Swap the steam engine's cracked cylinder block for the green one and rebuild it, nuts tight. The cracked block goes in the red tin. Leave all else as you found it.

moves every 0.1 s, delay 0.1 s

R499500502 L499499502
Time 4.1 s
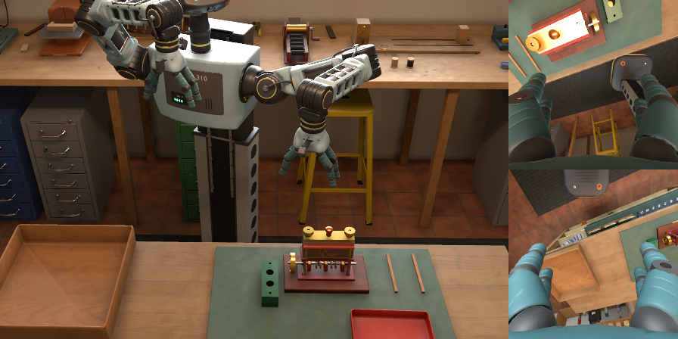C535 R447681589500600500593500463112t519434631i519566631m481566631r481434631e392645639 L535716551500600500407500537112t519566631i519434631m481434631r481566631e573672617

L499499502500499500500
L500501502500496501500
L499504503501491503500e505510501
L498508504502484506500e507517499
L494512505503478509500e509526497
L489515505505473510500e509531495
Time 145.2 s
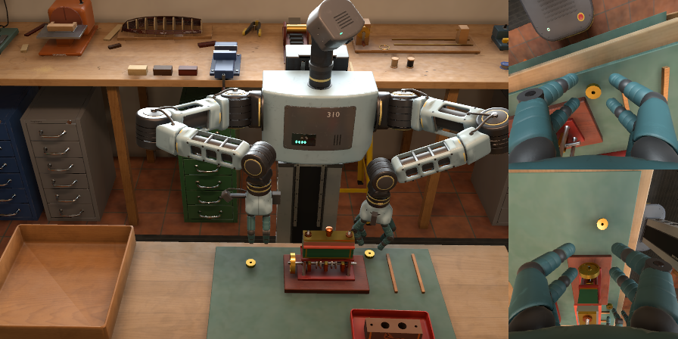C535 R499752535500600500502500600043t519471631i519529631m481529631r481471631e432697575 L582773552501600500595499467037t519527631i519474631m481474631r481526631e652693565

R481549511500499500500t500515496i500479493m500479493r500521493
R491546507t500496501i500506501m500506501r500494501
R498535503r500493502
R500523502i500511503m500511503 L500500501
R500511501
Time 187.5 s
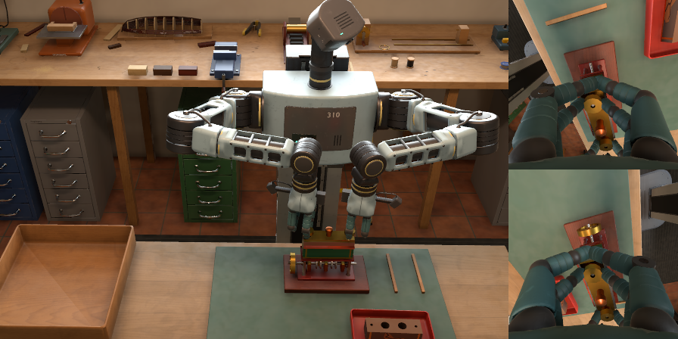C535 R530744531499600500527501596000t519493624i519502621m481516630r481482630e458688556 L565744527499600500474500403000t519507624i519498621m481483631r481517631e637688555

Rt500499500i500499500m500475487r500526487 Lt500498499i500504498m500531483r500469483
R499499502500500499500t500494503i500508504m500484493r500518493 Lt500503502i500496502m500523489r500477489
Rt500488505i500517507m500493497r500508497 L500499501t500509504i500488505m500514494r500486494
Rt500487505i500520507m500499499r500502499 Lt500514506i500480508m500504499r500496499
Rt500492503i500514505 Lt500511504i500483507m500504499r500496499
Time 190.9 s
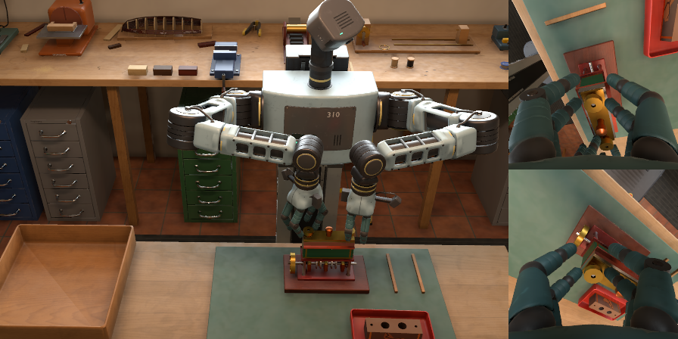C535 R532744534499600500583500556038t519472632i519527630m481523631r481476631e459685557 L565744528499600500473500404032t519524631i519476631m481476631r481524631e637688555

R499481501t500502500r500501500 L501480501
R497472501t500496500i500504500m500505500r500495500 L503472502t500503500i500497500m500497500r500503500
R490467500500497500500t500484499i500516500m500517499r500483500 L508467502500505500500t500515500i500485500m500485500r500515500
R481466499500493500500t500483500i500517500m500518500r500481500 L516466502500511500500t500519500i500481500m500481500r500519500
R470465496500489500500 L527465502500519500500
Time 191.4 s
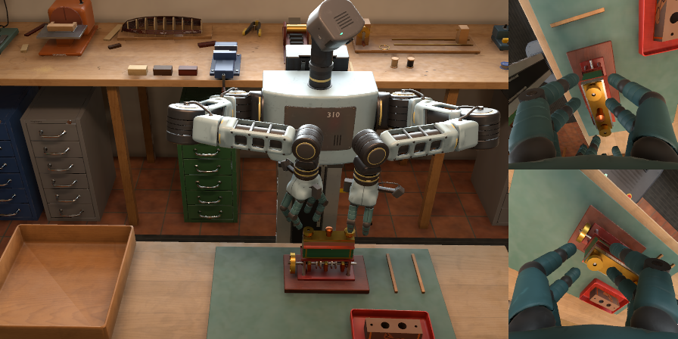C535 R529734533499600500581500558053t519465631i519534631m481533631r481468631e457682559 L567734528499600500470499404047t519532632i519469631m481469632r481531631e638684558

R461464494500487500500t500495500m500507500 L535464503500524499500
R459465494500487500500i500502500r500497500 L537465503500525499500
R462469496500488501500 L534469503501522499500
R471477497500490501500e487496512 L526477502501517499500
R481485498500493501500 L518485502500512499500
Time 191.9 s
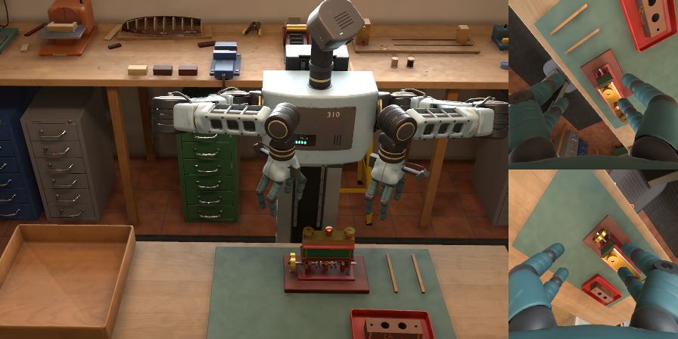C535 R513719531500600500569500572070t519457631i519543631m481542631r481457631e447680566 L581719528499600500440499420070t519543631i519457631m481457631r481543631e647683564

R490492499 L509492501
hold
L501499501
L500500501500500500500
hold
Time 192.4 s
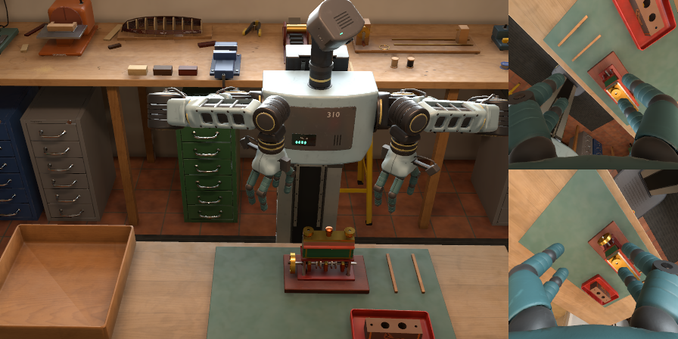C535 R510716530500600500566500575070t519457631i519543631m481542631r481457631e446680568 L585716528500600500434500425070t519543631i519457631m481457631r481543631e648683565

hold
hold
hold
hold
hold
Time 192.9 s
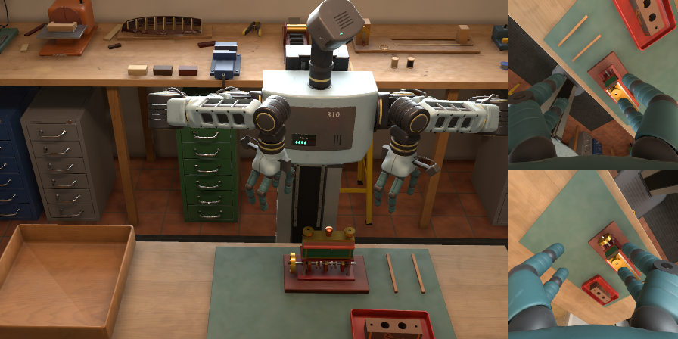C535 R510716530499600500566500575070t519457631i519543631m481542631r481457631e446680568 L585716528500600500434500425070t519543631i519457631m481457631r481543631e648683565

L500499502
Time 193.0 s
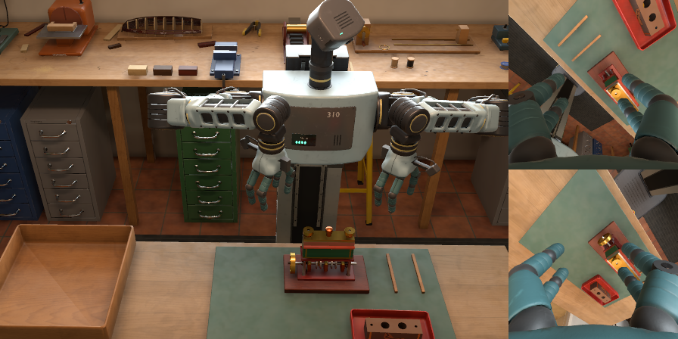C535 R510716530500600500566500575070t519457631i519543631m481542631r481457631e446680568 L585716528500600500434500425070t519543631i519457631m481457631r481543631e648683565

done
